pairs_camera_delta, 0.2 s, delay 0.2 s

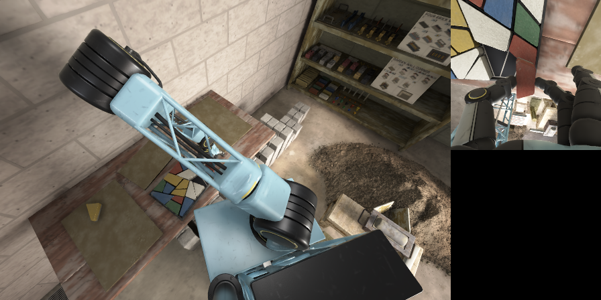R -90 79 1030, 2 51 86, 55 -73 42, 32, tips 0 -29 176, 30 97 176, 0 26 178, -30 94 176. Base. Camera 1024, 0 -52 -85

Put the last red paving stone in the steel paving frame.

position x=-8 y=+14 z=-5 rotation rx=-0.1 ry=+3.9 rz=+6.2 grip=-15 thumb thumb_x=+0 thumb_y=+15 thumb_z=-5 index index_x=+0 index_y=+0 index_z=+0 middle middle_x=+0 middle_y=-22 middle_z=-8 ring ring_x=+0 ring_y=+0 ring_z=+0 | base forward=+0 left=+0 turn_left=+0.0
